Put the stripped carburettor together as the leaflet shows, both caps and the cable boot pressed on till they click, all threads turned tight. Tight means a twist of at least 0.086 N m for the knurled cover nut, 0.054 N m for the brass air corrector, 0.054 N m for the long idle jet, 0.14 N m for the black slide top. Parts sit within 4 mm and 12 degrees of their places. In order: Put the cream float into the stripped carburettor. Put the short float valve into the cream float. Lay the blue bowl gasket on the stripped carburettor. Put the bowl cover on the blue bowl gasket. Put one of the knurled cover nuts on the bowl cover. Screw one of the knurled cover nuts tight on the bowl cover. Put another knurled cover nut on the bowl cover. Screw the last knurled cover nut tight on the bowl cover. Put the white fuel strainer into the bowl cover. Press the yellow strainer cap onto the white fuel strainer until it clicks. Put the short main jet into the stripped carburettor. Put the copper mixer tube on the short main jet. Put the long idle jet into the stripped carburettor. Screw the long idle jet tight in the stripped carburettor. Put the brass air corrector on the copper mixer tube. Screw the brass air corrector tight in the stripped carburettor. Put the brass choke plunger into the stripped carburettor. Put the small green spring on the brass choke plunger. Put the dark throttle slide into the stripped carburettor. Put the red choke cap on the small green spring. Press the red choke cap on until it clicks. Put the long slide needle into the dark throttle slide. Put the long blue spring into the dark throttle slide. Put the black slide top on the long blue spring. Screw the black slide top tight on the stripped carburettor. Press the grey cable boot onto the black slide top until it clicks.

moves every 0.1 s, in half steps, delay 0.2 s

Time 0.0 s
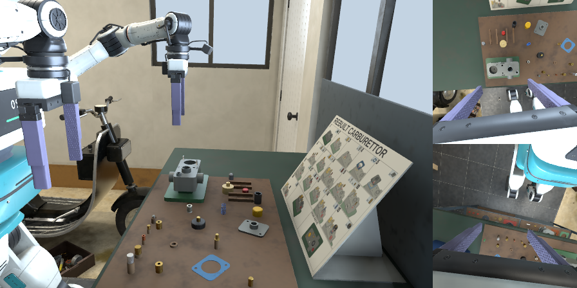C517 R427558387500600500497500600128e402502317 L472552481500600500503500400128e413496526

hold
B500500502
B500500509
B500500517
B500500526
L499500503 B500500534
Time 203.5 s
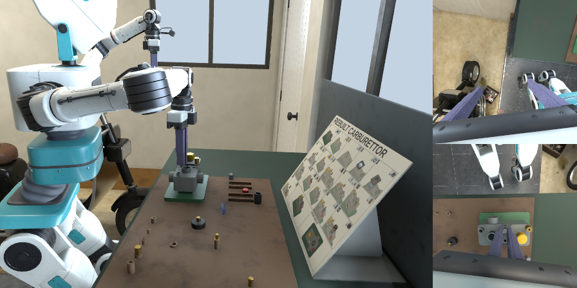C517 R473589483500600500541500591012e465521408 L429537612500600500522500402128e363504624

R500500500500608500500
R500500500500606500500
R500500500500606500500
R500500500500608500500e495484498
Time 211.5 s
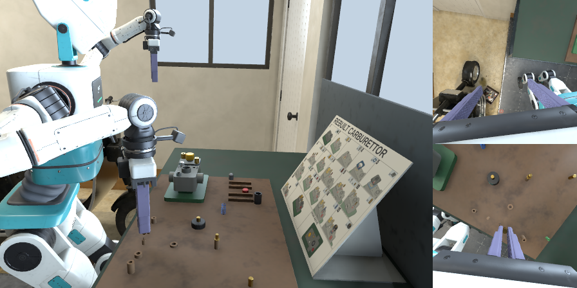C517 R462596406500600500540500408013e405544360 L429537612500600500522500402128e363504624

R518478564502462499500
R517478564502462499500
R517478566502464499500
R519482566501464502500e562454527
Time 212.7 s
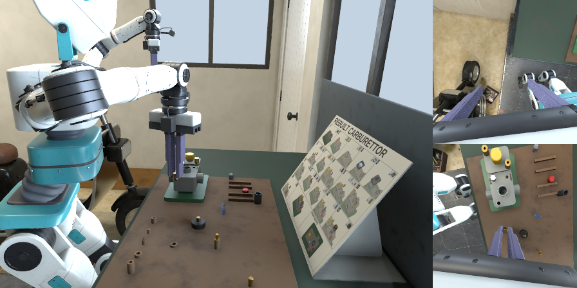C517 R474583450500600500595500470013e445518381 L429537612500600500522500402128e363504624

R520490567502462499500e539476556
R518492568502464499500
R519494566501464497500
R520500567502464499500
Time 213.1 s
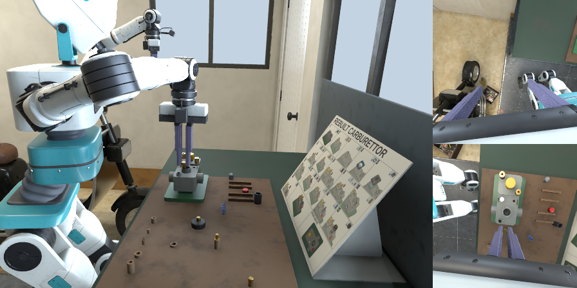C517 R478581465499600500600501499013e455513394 L429537612500600500522500402128e363504624

R519504566502464499500
R515514556500466500500
R511526545500472500500
R508528525502484499500
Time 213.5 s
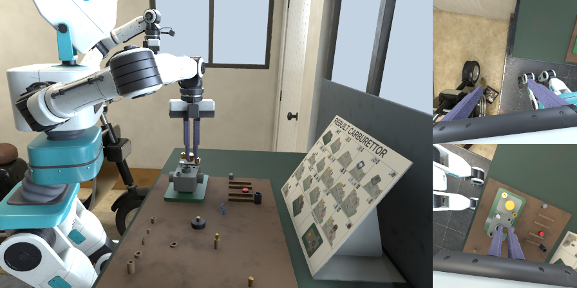C517 R482582479499600499596501526013e462513407 L429537612500600500522500402128e363504624

R503522507501494497500
R499514498
R499504498
hold
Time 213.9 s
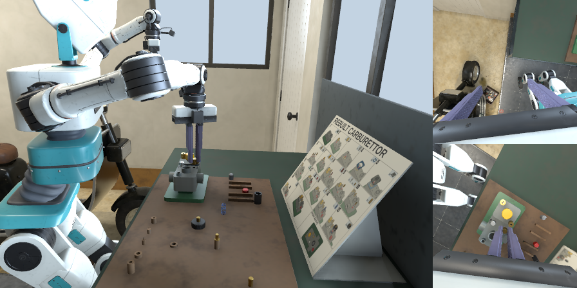C517 R483587483500600500594500534013e464515410 L429537612500600500522500402128e363504624

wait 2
R500508500500500500490
R500514500
R500510500
R500504500
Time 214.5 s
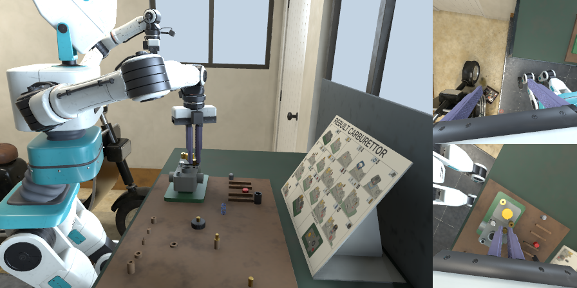C517 R483588483500600500594500534013e464516410 L429537612500600500522500402128e363504624

hold
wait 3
R500502500500546500500e496488501
R500502500500594500500
R500502500500608500500
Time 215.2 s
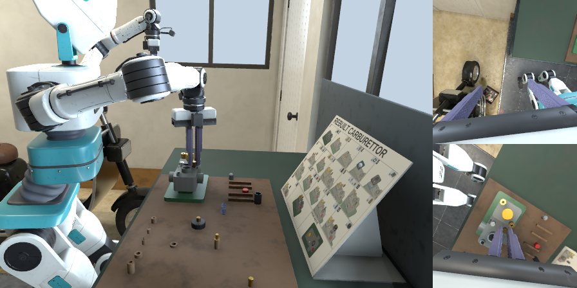C517 R483588482500600500596500529013e464515410 L429537612500600500522500402128e363504624

R500502500502608499500
R500502500502608499500e494482502
R500502500500600500510
R500502500500562500504
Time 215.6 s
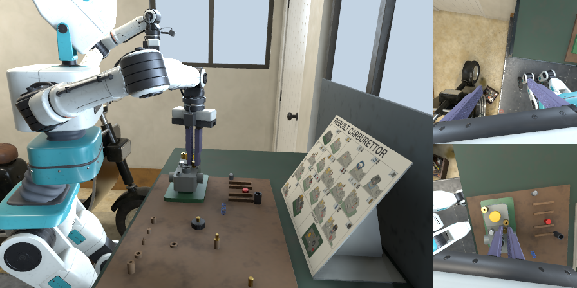C517 R483588482500600500586500449013e463511410 L429537612500600500522500402128e363504624

R500502500500522500500
hold
hold
R500500500
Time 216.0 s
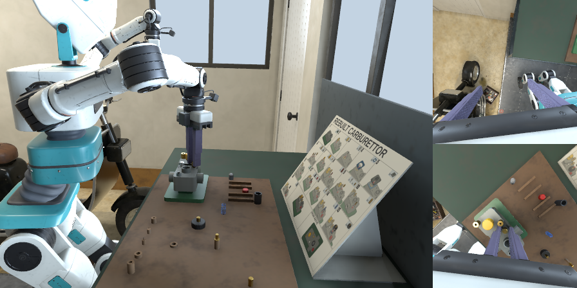C517 R483589482500600500561500420023e463510411 L429537612500600500522500402128e363504624

hold
R500498500
R500498500500492500500
R500498500500454500500
R500500500500412500500
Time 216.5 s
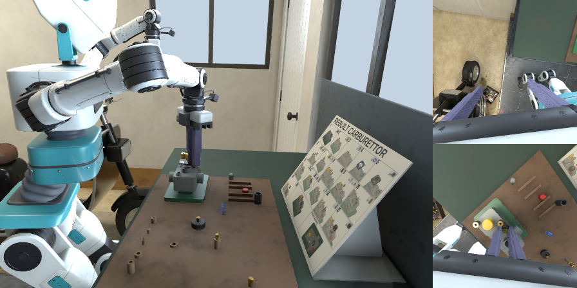C517 R483588483500600500562500421017e463510411 L429537612500600500522500402128e363504624

R500500500500394500500e503512497
R500500500500392500500
R500500500500392500500
R500500500500400500500
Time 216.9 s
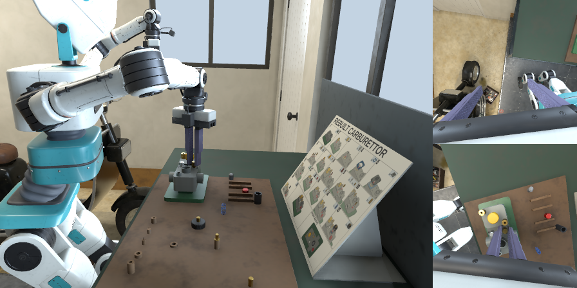C517 R483588483500600500597500475017e464513410 L429537612500600500522500402128e363504624

R500500500500438500500
hold
hold
R500500500500500500483
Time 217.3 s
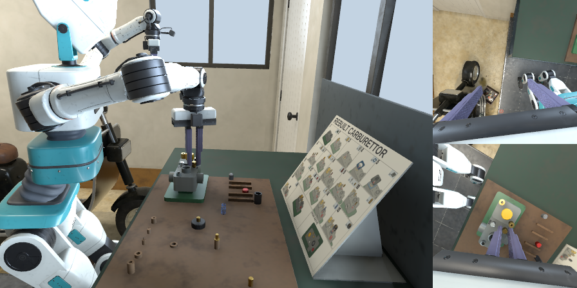C517 R483588482500600500594500533017e464516410 L429537612500600500522500402128e363504624

hold
hold
hold
hold
hold
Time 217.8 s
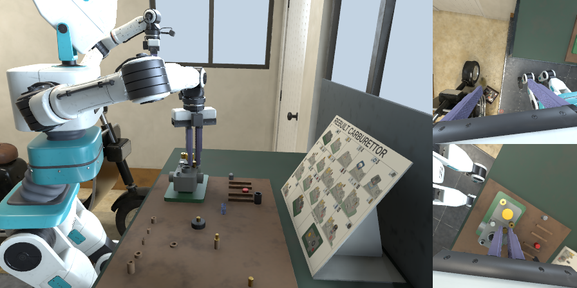C517 R483588482500600500594500533013e464516410 L429537612500600500522500402128e363504624

R500500500500508500500e499492503
R500500500500546500500e498486505
R500500500500588500500
R500500500501604502500
R500500500501608502500
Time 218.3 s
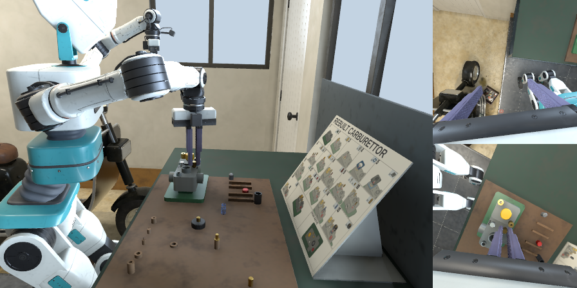C517 R483588482500600500600500509013e464514410 L429537612500600500522500402128e363504624

R500500500500608500500e494480507
R500500500500600500510
R500500500500562500504
hold
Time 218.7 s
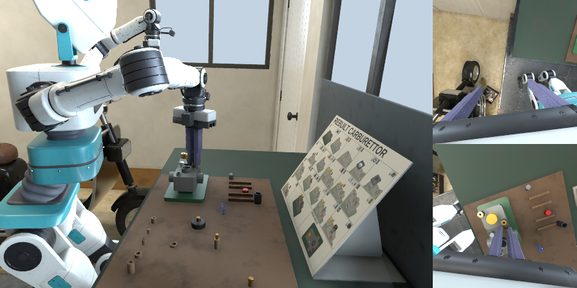C517 R483588482500600500574500433013e463510411 L429537612500600500522500402128e363504624

R500500500500502500500
hold
hold
hold
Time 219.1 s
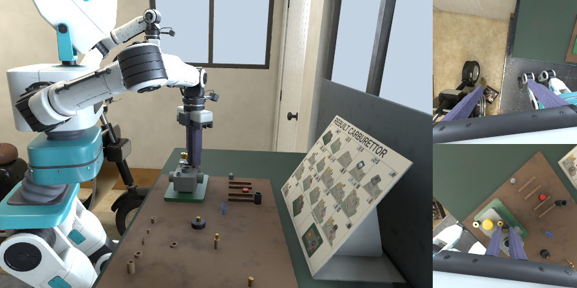C517 R483588483500600500561500421017e463510411 L429537612500600500522500402128e363504624

hold
R500500500500454500500
R500500500500408500500
R500500500500394500500e504512499
R500500500500392500500
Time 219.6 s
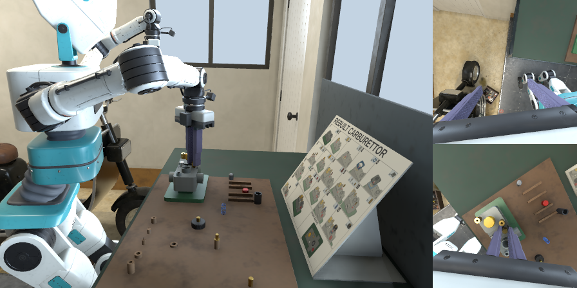C517 R483588482500600500585500447017e463512410 L429537612500600500522500402128e363504624

R500500500500392500500
R500500500500400500500
R500500500499438498500
R500500500500478500500
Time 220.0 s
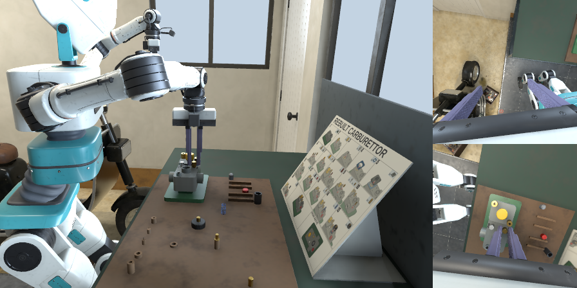C517 R483588482500600500597500524017e464516410 L429537612500600500522500402128e363504624

hold
R500500500500502500483
hold
hold
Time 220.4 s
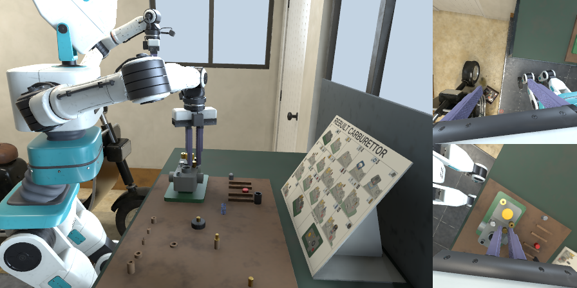C517 R483588482500600500594500533017e464516410 L429537612500600500522500402128e363504624

hold
hold
hold
R500500500500506500500
R500500500500546500500e497486503
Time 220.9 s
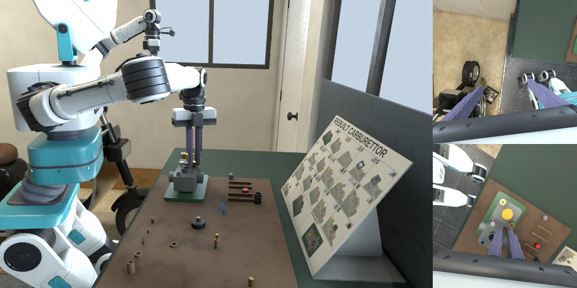C517 R483588482500600500594500533013e464516410 L429537612500600500522500402128e363504624

R500500500500588500500
R500500500500604500500
R500500500500608500500
R500500500500608500500e495482504
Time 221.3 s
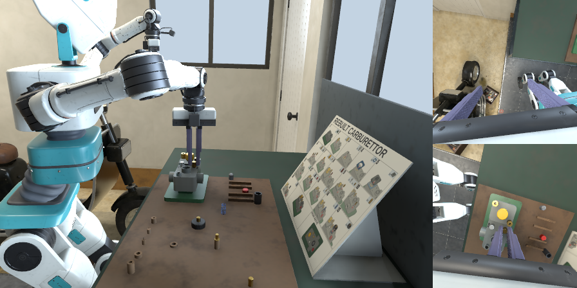C517 R483588482500600500599500489013e463513410 L429537612500600500522500402128e363504624

R500500500500600500510
R500500500500562500504
hold
R500500500500502500500
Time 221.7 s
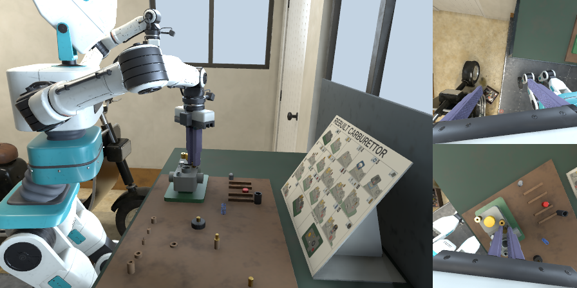C517 R483588482500600500564500423013e463510411 L429537612500600500522500402128e363504624

R500500500500500500500
hold
R500500500500492500500
R500500500500454500500
